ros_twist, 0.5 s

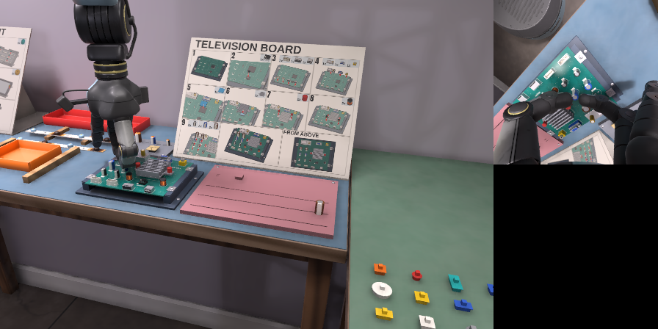R 631 -64 38, -3 -2 -100, 77 63 -3, 9, tips 0 -18 158, 30 121 160, 0 15 160, -30 119 162. Camera -27 -426 379, 89 14 -43, 16 -99 2

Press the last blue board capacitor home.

twist: {linear: {x: 0.000, y: 0.000, z: 0.009}, angular: {x: 0.02, y: -0.05, z: 0.00}}
gripper: {position: 0.000}
thumb: {thumb_x: 0.000, thumb_y: 0.014, thumb_z: 0.000}
index: {index_x: 0.000, index_y: 0.004, index_z: -0.003}
middle: {middle_x: 0.000, middle_y: -0.017, middle_z: 0.000}
ring: {ring_x: 0.000, ring_y: 0.003, ring_z: -0.005}
